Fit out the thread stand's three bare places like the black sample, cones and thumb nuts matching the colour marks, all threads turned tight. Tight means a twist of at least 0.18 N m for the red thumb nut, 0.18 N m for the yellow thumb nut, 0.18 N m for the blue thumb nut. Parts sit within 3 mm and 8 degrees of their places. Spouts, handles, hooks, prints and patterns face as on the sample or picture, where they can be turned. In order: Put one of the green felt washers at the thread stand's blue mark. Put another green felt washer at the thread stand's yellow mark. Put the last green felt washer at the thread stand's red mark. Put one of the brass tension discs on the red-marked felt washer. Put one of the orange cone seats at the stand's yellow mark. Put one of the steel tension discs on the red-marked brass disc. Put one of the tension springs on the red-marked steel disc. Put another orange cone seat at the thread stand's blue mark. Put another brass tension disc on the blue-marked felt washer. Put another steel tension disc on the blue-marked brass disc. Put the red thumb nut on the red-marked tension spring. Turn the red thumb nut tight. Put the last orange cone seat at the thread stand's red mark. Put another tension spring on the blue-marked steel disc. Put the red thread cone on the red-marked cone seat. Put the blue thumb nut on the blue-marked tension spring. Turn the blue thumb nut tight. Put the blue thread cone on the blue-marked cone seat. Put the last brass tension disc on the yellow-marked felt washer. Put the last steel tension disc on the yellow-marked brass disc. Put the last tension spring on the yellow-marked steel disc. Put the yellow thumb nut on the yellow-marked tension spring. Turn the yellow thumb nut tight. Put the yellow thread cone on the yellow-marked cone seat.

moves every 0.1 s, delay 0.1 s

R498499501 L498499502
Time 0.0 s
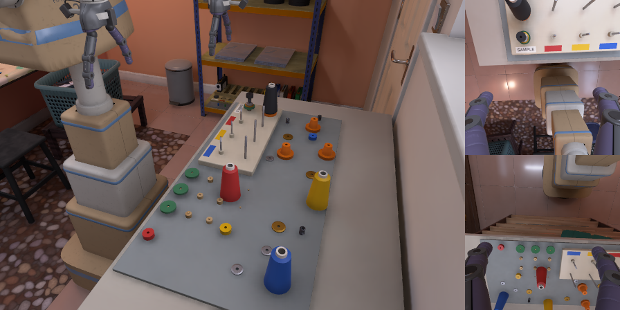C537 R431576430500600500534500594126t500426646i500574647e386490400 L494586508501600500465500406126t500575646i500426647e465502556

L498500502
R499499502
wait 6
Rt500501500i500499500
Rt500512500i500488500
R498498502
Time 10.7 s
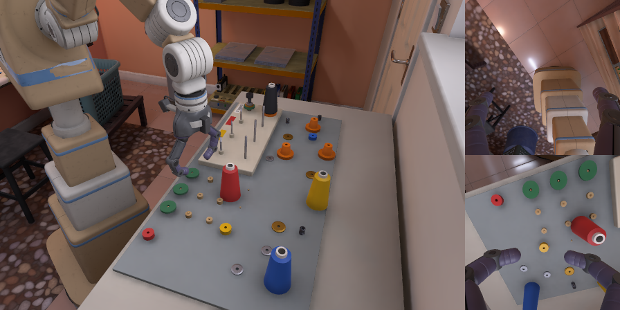C537 R482612386500600500564500577051t500466632i500534633e439507409 L423607600500600500564500423126t500575646i500426647e368524599

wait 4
R499498501
hold
R499498501
hold
hold
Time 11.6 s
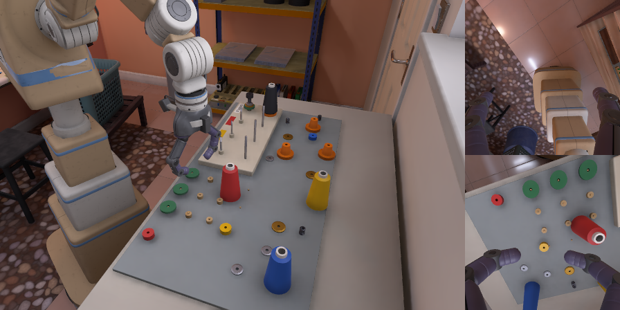C537 R482612386500600500564500577051t500466632i500534633e439506409 L423607600500600500564500423126t500575646i500426647e368524599

R494504501500503500500
R489511503500505500500
R483520506499507500500
R479526507499510499500
R476530508500512499500
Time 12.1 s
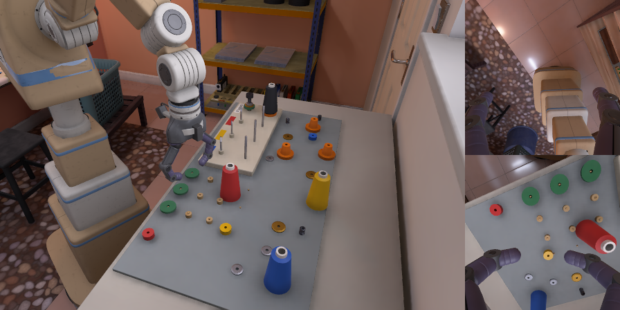C537 R478619388500600500571500571051t500466632i500534633e438508407 L423607600500600500564500423126t500575646i500426647e368524599

R474533508500512500500
R475534508500511500500e506517489
R477534508500511500500
R480531507500510500500
R483527505500508500500
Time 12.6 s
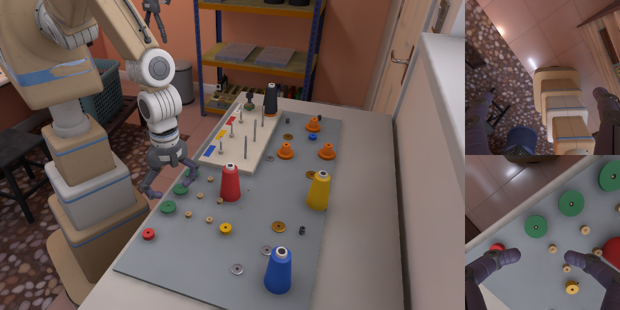C537 R465638392500600500584500554051t500466632i500534633e439516400 L423607600500600500564500423126t500575646i500426647e368524599

R487521503500505500500
R493513502500503500500
R497506501
hold
hold
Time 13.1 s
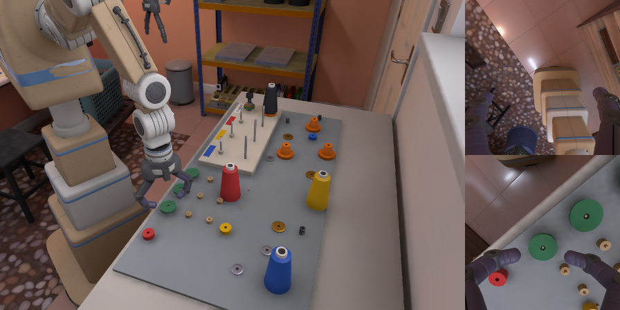C537 R461647393500600500588500547051t500466632i500534633e441523396 L423607600500600500564500423126t500575646i500426647e368524599

hold
R498498500
R498499500
R499505500
R500512501
R499513501
R499509501
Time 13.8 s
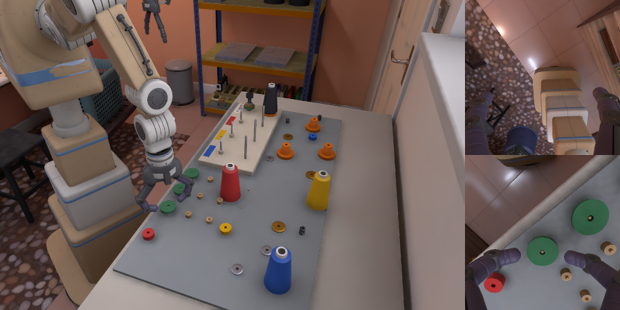C537 R461651393499600500588501547051t500466632i500534633e443526396 L423607600500600500564500423126t500575646i500426647e368524599

R499504500
hold
hold
Rt500504498i500495498
hold
hold
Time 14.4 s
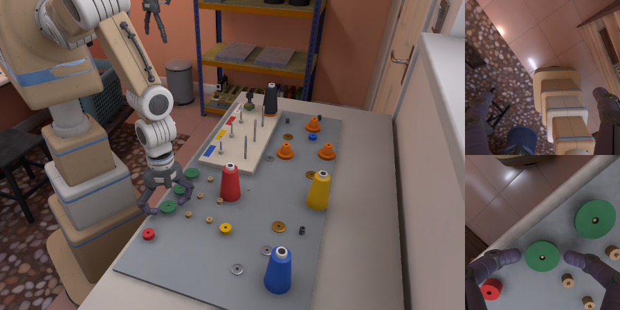C537 R461653393500600500588500547045t500469631i500530631e444528395 L423607600500600500564500423126t500575646i500426647e368524599

Rt500502499i500495499
Ri500495500
Rt500501500i500495500
Rt500507500i500495500
Rt500506500i500499500
Rt500501499i500498499
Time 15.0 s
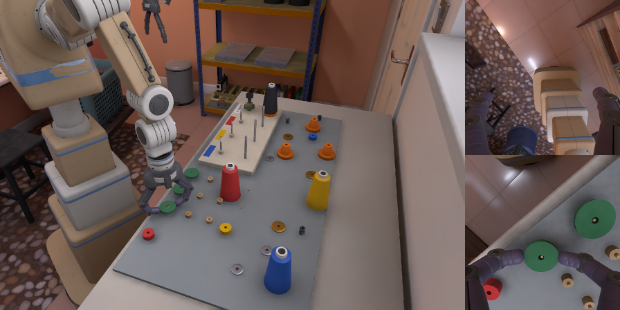C537 R461653393500600500588500547037t500472630i500525631e444528395 L423607600500600500564500423126t500575646i500426647e368524599

Rt500500499i500496498
Ri500495498
R499495500
R499490501t500502499i500496499
R500486504500499499500
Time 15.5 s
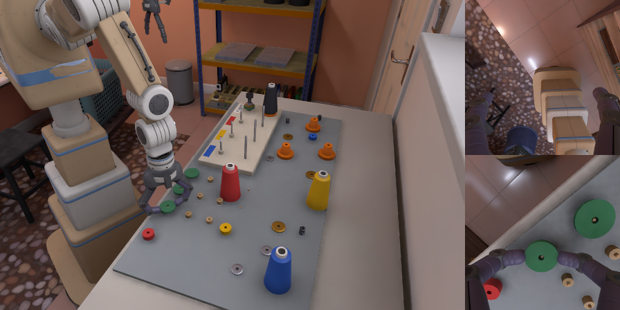C537 R461652393500600500588500547035t500472630i500524630e443528395 L423607600500600500564500423126t500575646i500426647e368524599

R503483508
R509481518500497500500
R515479528500495500500
R520479535500495500500
R522481539500495500500
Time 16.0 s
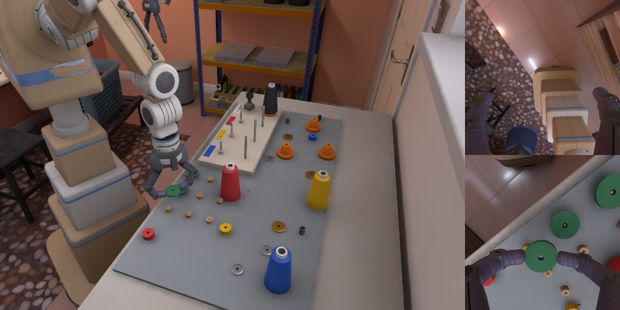C537 R466643401500600500586500551034t500473630i500523630e442522398 L423607600500600500564500423126t500575646i500426647e368524599

R522483539500494500500
R522484540500494500500
R522486541501494500500e518505512
R523487542501494499500e521506515
R524488543500493499500
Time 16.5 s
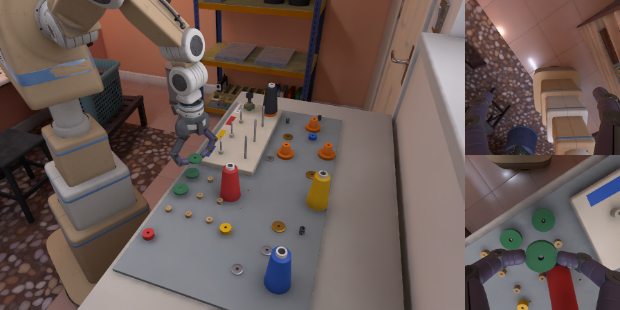C537 R479635423500600499580500560033t500473629i500523630e449521403 L423607600500600500564500423126t500575646i500426647e368524599

R525490542500493499500
R522494538501494500500
R519498534501495500500
R512503524501497499500
R506506514501498499500
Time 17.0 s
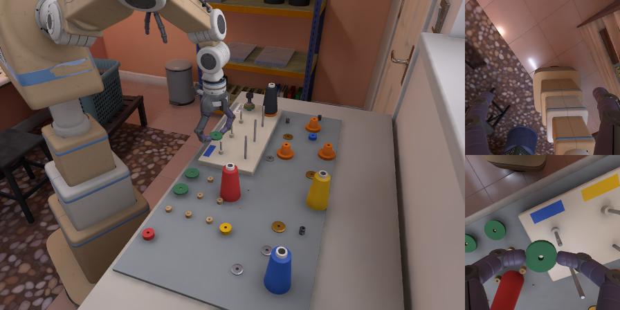C537 R492632443500600499573501569033t500473629i500523630e461525414 L423607600500600500564500423126t500575646i500426647e368524599

R502503505
hold
hold
hold
R498500501
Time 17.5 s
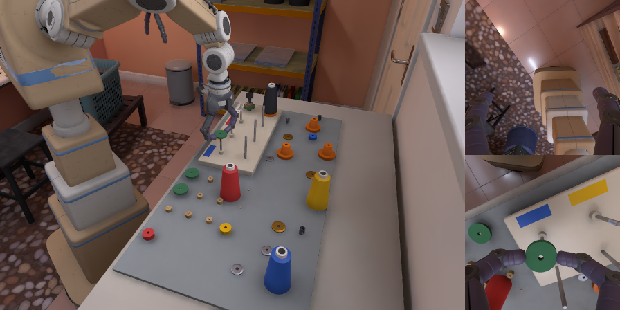C537 R494634447500600500571500570033t500473629i500523630e464527417 L423607600500600500564500423126t500575646i500426647e368524599

R499501501
R499502501
R499503500
R498505499
R498506499
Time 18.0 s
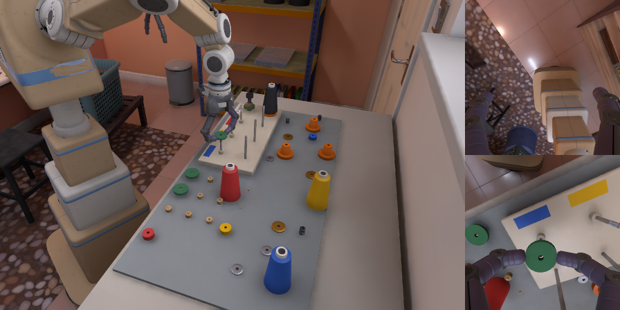C537 R494636448500600500571500570033t500473629i500523630e465528418 L423607600500600500564500423126t500575646i500426647e368524599

R499506500
R499507500
R498510500
R498512500
R498512500
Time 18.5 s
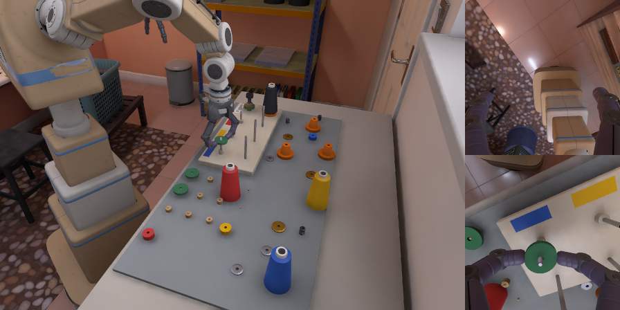C537 R494641448500600500571500570033t500473629i500523630e466531419 L423607600500600500564500423126t500575646i500426647e368524599

R499512500t500502500
R498509500
R498505500
Rt500502500i500497500
R499499500
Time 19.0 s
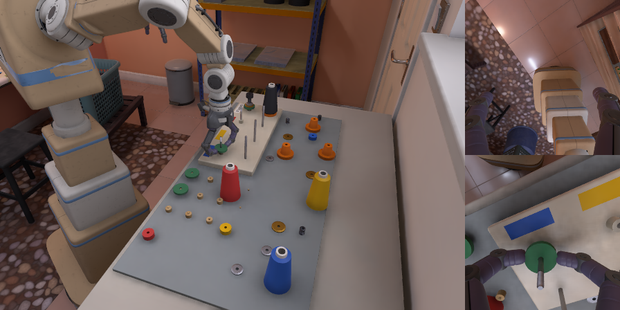C537 R494647448500600500571500570032t500473630i500523630e469535420 L423607600500600500564500423126t500575646i500426647e368524599

hold
hold
hold
R498497500t500501500i500499500
Rt500499500i500501500
R498495499t500497500i500504500
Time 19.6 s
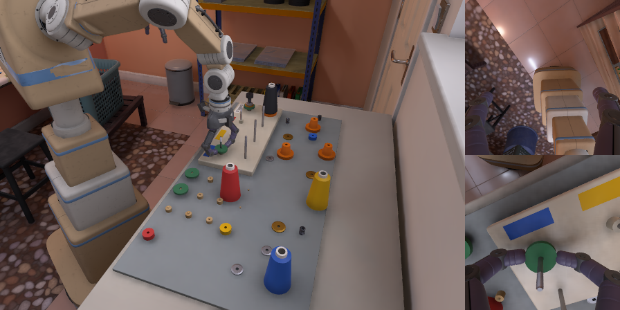C537 R494647448501600500571500570032t500473630i500523631e469535420 L423607600500600500564500423126t500575646i500426647e368524599

R498488497500501500500t500494500i500506500e497492500
R498481493500503500500t500491504i500511502
R496481478500509500500t500495502i500508502
R491485463500515500500
R478494458500521500500t500501499e477497470
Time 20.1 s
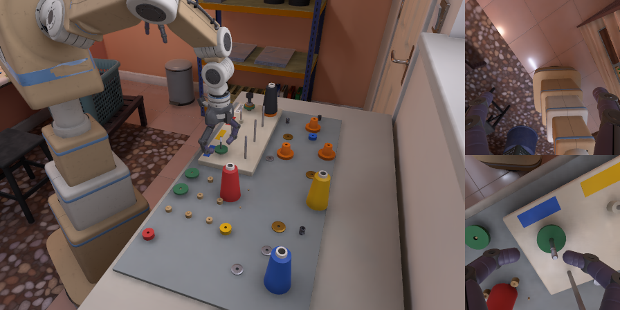C537 R493641441501600500578499563051t500465633i500533633e464532415 L423607600500600500564500423126t500575646i500426647e368524599

R467502463499523500500
R462508474499521500500
R461512486499517501500
R471512493499511501500
R483510497500506500500
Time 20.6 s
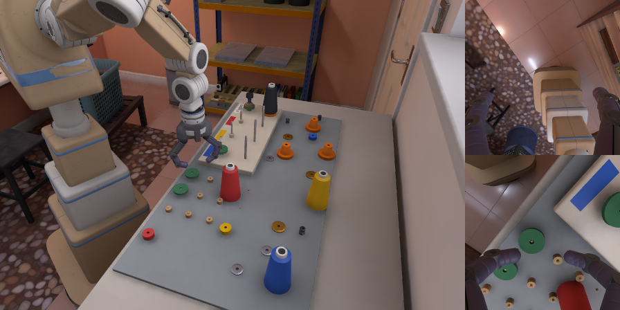C537 R476644426500600500595500531050t500466632i500533633e453529403 L423607600500600500564500423126t500575646i500426647e368524599

R492505499
hold
R498499500
hold
R498499500
R499505501
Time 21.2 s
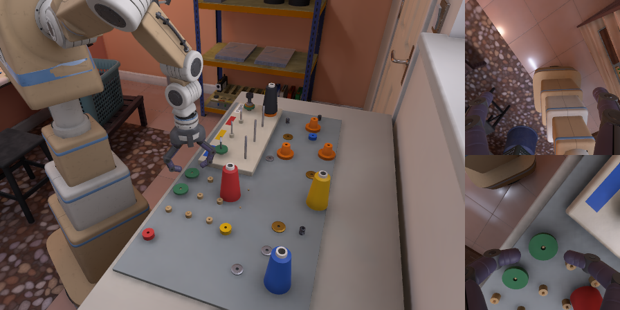C537 R473647426500600500596500527050t500466632i500533633e453530402 L423607600500600500564500423126t500575646i500426647e368524599

R499512501
R500513500
R499510500
hold
R498500500
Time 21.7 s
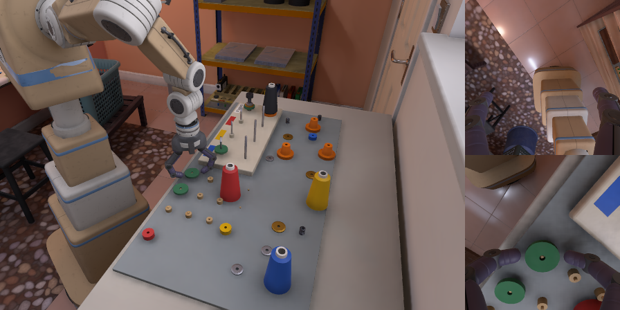C537 R473653426500600500596500527050t500466632i500533633e455536401 L423607600500600500564500423126t500575646i500426647e368524599

hold
hold
Rt500505498i500495498
hold
hold
Ri500496499
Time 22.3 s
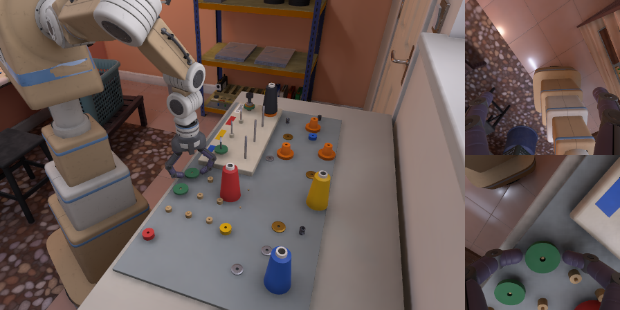C537 R473653426500600500596500527044t500470631i500530632e455537401 L423607600500600500564500423126t500575646i500426647e368524599

Rt500508500i500494500
Rt500507500
Rt500502500i500498500
Rt500499499i500496498
R499498500
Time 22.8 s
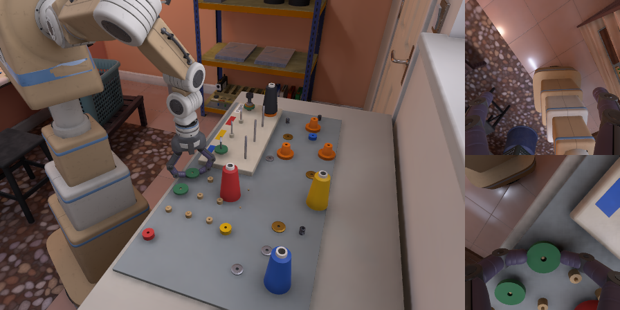C537 R473653426500600500596500527035t500475630i500527632e455537401 L423607600500600500564500423126t500575646i500426647e368524599

R499494500t500501499i500496498
R499490500t500502499
R498485500t500503499
R498480502
R499473510500498500500
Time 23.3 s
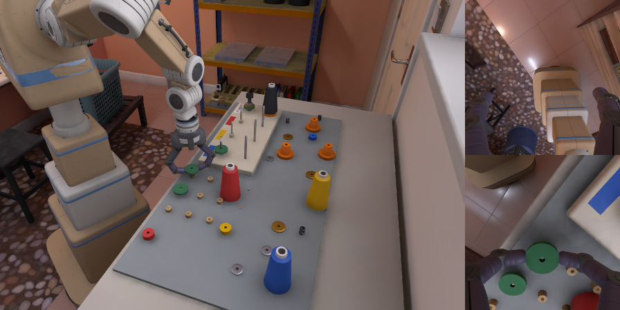C537 R473647427500600500596500527034t500474630i500525630e453531402 L423607600500600500564500423126t500575646i500426647e368524599

R501468519499495500500
R504470529500492500500e505489512
R507475536500490501500e512495516
R511480539500489501500e518500520
R515484540500488500500e520499526
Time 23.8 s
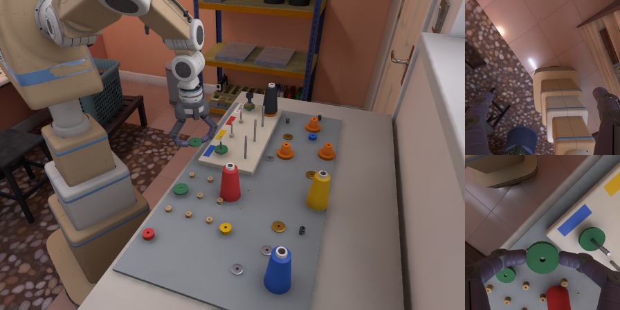C537 R476634441500600499592500540034t500474629i500525630e455526406 L423607600500600500564500423126t500575646i500426647e368524599

R520488539501488500500e521496533
R524491539501487500500e521495540
R529495537501487499500e519495542
R531499532501488499500
R531501527501489500500
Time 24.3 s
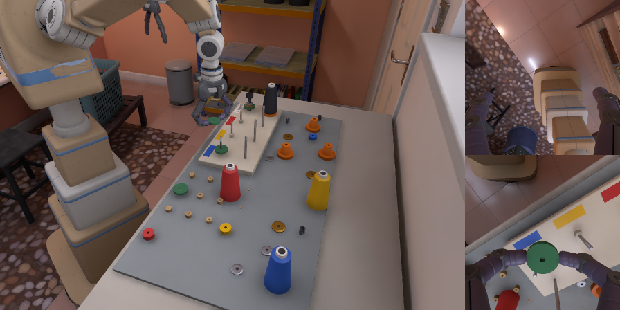C537 R492631463500600499578501562033t500475629i500525630e467523429 L423607600500600500564500423126t500575646i500426647e368524599

R528504520501490500500
R519506513501493499500
R510505507
R504502502501499499500
R500500500500499499500
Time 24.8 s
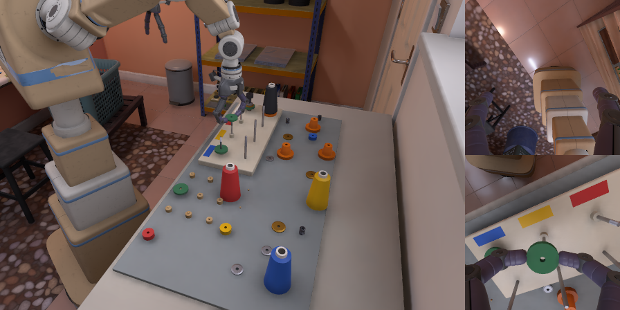C537 R502634469500600500571501570033t500475629i500525630e471526439 L423607600500600500564500423126t500575646i500426647e368524599

hold
hold
R499498500
hold
R498499500
R498500501
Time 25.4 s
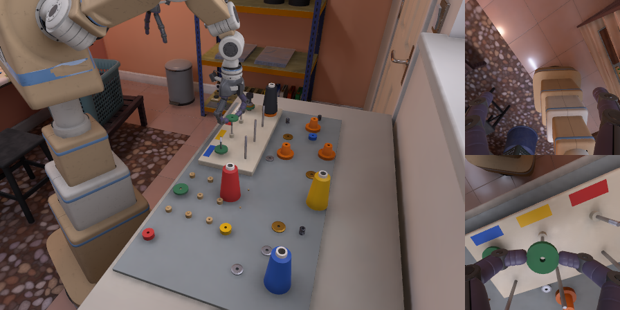C537 R502634469500600499571500570033t500475629i500525630e471526439 L423607600500600500564500423126t500575646i500426647e368524599

R498502501
R498503500
R498504500
R498505500
R498506500
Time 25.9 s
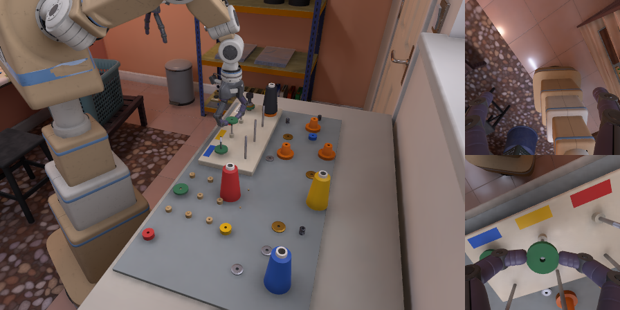C537 R502637470500600499571501570033t500475629i500525630e472527440 L423607600500600500564500423126t500575646i500426647e368524599

R499507500
R499508500
R498511500
R498512500
R498513500
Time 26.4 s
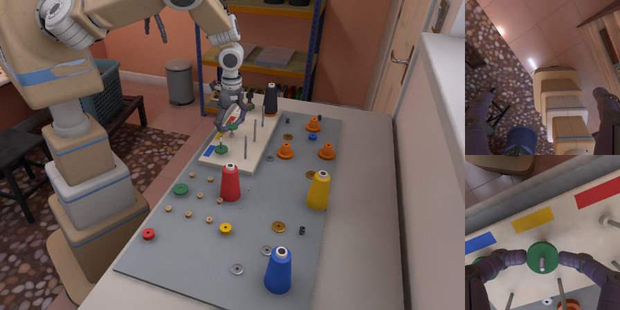C537 R502643470500600499571501570033t500475629i500525630e474532442 L423607600500600500564500423126t500575646i500426647e368524599

R499511500
R499507500
R498503500
hold
R498499500
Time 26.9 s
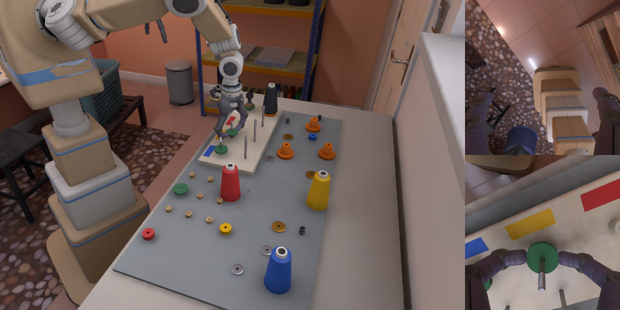C537 R502647470500600499571500570033t500475629i500525630e475535443 L423607600500600500564500423126t500575646i500426647e368524599

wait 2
Rt500501500i500499500
R499497500t500501500i500499500
R499496500t500498500i500502500
R498495500t500495500i500504500
R498488500t500492502i500509502
R498479498
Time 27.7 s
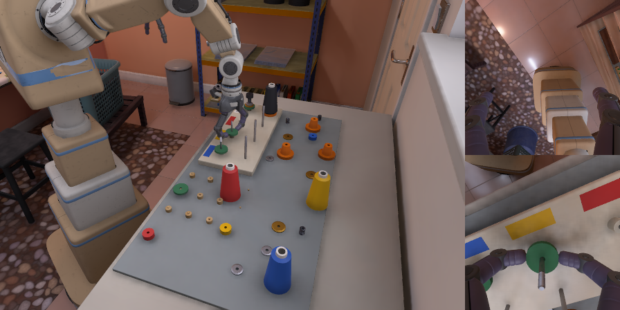C537 R502647470500600499571500570037t500473630i500526630e475534442 L423607600500600500564500423126t500575646i500426647e368524599

R497468491501500500500i500505502
R496463481
R493469466500499500500
R489478454
R484488449499499500500e480494461
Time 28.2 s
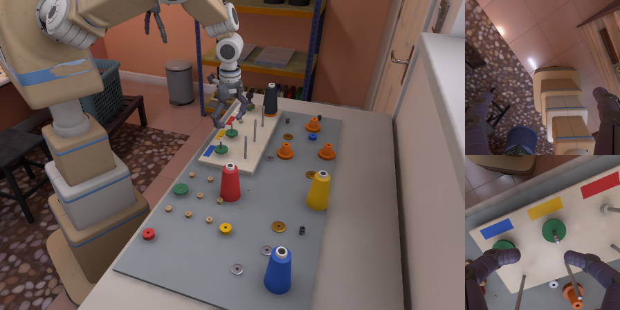C537 R500632461500600501571499571050t500466632i500533633e469525430 L423607600500600500564500423126t500575646i500426647e368524599

R480495448499498500500e479499462
R476500449e477501463
R473504451499498500500e476500468
R470508454e476497475
R467511457499499500500e478494482
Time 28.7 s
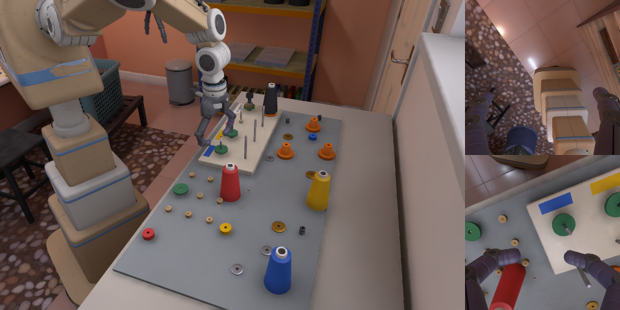C537 R488631432501600501568499573050t500466632i500533633e452523405 L423607600500600500564500423126t500575646i500426647e368524599

R464514459499499501500
R464517463499499501500
R467521469499499500500
R472523476
R481520485500499500500
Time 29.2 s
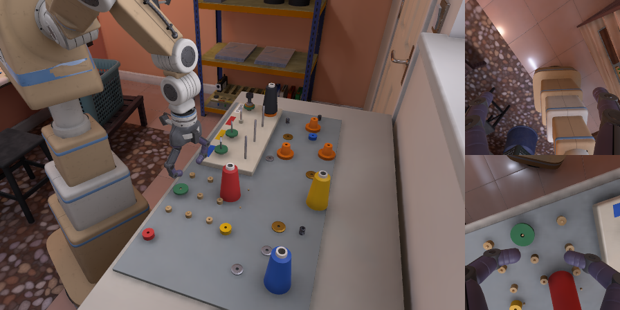C537 R471641412501600500567499575050t500466632i500533633e444523399 L423607600500600500564500423126t500575646i500426647e368524599

R490514493
R495507497
hold
hold
hold
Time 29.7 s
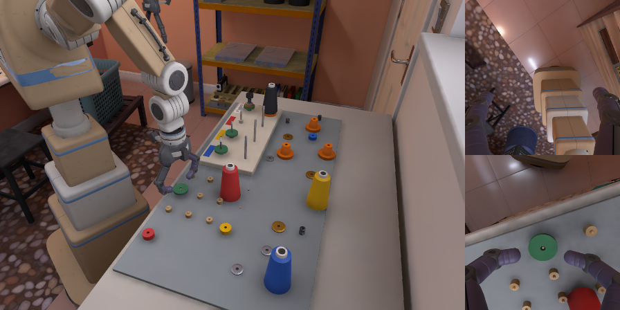C537 R467647409500600501566499575050t500466632i500533633e445526398 L423607600500600500564500423126t500575646i500426647e368524599

R499505501
R499512501
R499513500
R499510500
R499504501
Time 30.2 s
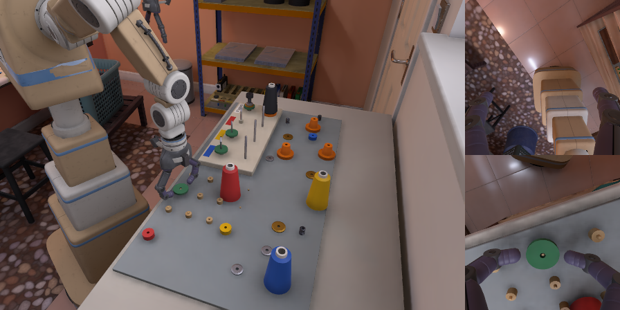C537 R467652410500600501566499575050t500466632i500533633e447530397 L423607600500600500564500423126t500575646i500426647e368524599

hold
hold
hold
Rt500506498i500495498
hold
hold
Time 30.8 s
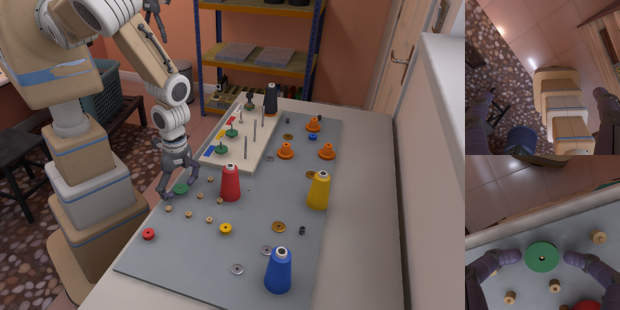C537 R467653410500600500566499575046t500469631i500531632e448531397 L423607600500600500564500423126t500575646i500426647e368524599

Rt500505500i500494500
Rt500507500i500495500
Ri500495500
Rt500500499i500498498
Rt500500499i500496498
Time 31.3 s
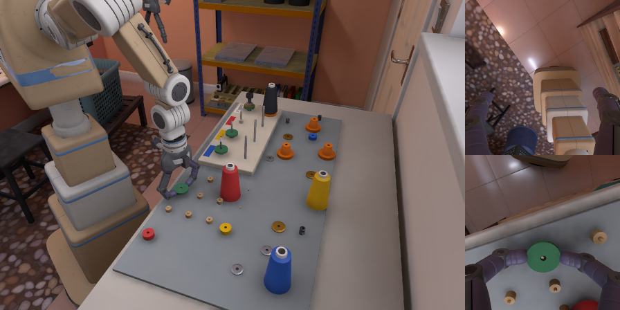C537 R467653410500600500566499575035t500475631i500527631e448531397 L423607600500600500564500423126t500575646i500426647e368524599

R499498500
R499495500t500502499
R499490500
R499484503
R499480508499499500500
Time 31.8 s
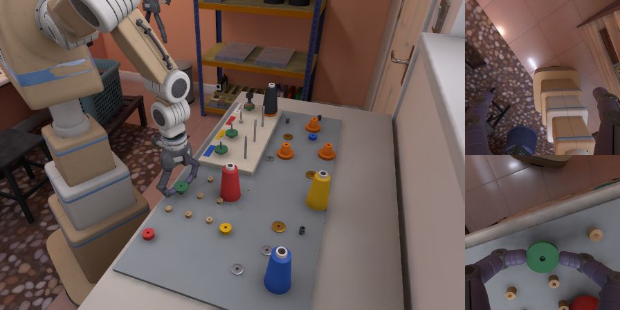C537 R467649410501600501566499575034t500475630i500526630e446528397 L423607600500600500564500423126t500575646i500426647e368524599

R500476520499497501500
R501473533500496501500
R502472542500495500500
R503474545500495500500
R503477543500495500500e514499513
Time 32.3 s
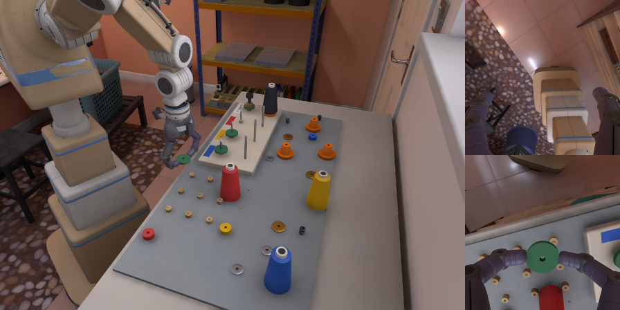C537 R469637426500600499561500579034t500475630i500525630e446523400 L423607600500600500564500423126t500575646i500426647e368524599

R503480539500495500500
R501486530501496501500
R500491520501498500500
R500494510501499500500
hold
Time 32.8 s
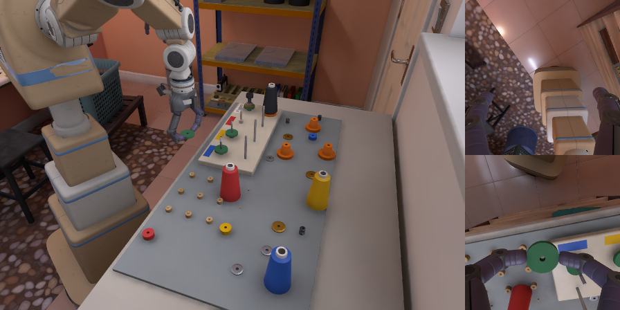C537 R470630442500600499556501583034t500475630i500525630e452523406 L423607600500600500564500423126t500575646i500426647e368524599

hold
R498499500
B500500501
B500497508
B501492521
B502486535
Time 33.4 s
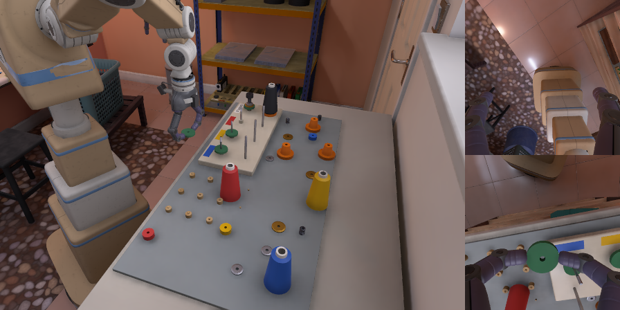C537 R471630443499600500555500584034t500475630i500525630e453523406 L422607600500600500564500423126t500575646i500426647e368524599

B503480548
B504476558
B504474566
B504472570
B505472571
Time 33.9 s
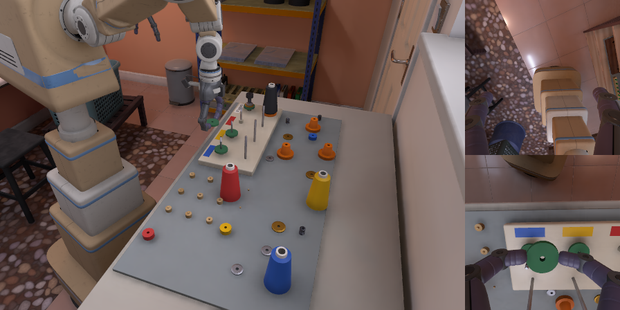C537 R492630461499600500535500594034t500475630i500525630e486523424 L409607604500600500580500439126t500575646i500426647e355524590

B505473568
B504474564
B503478555
B503482544
B502488529
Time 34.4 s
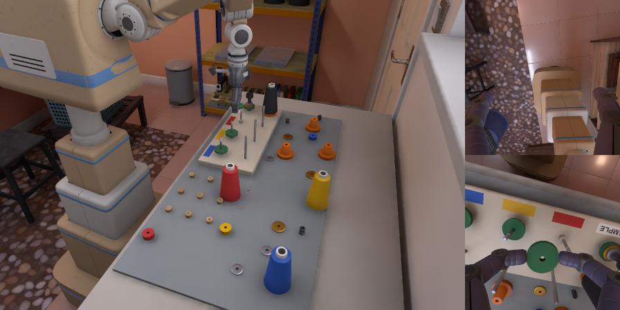C537 R507630484499600500514501599034t500475630i500525630e507523444 L395607605500600500591500459126t500575646i500426647e346524581

B501494516
hold
hold
hold
hold
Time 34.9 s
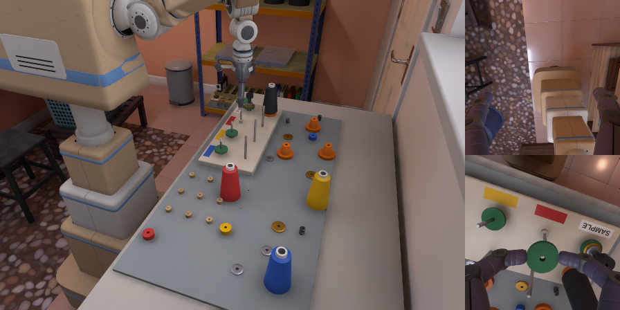C537 R510629491500600500508500600034t500475630i500525630e512522450 L391607605500600500593500464126t500575646i500426647e344524578

hold
hold
hold
R498503500
R498507501500499500500
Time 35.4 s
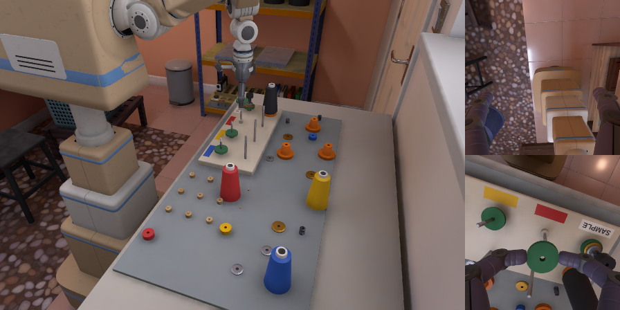C537 R510630491500600500508500600034t500475630i500525630e513523450 L392607605500600500593500464126t500575646i500426647e344524578

R498508502
R498507501
R498503500
hold
hold
